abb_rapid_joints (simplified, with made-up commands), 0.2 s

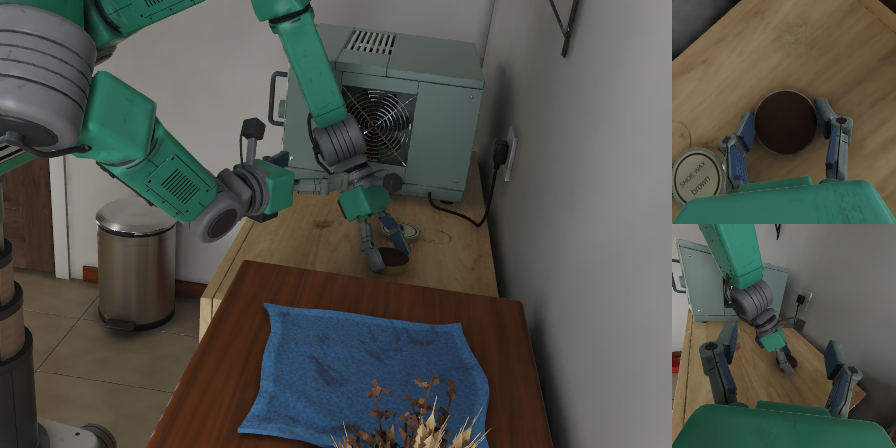R joints 111 11 50 107 130 -42 -22, 510 128 198, 39 92 0, 92 -39 1, 98. L joints 125 -8 -9 102 121 -25 48, 626 257 19, 56 -21 -80, -35 -94 0, 71. Torso joints 248. Camera 779 -889 592, -20 89 -41, 96 26 10
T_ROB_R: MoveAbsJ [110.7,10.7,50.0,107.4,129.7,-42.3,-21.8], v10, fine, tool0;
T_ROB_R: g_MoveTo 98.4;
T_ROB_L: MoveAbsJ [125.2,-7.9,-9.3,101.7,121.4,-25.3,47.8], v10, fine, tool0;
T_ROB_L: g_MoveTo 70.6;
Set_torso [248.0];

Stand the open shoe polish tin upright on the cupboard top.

T_ROB_L: MoveAbsJ [125.2,-8.0,-9.3,101.8,121.5,-25.3,47.8], v10, fine, tool0;
T_ROB_L: g_MoveTo 97.9;
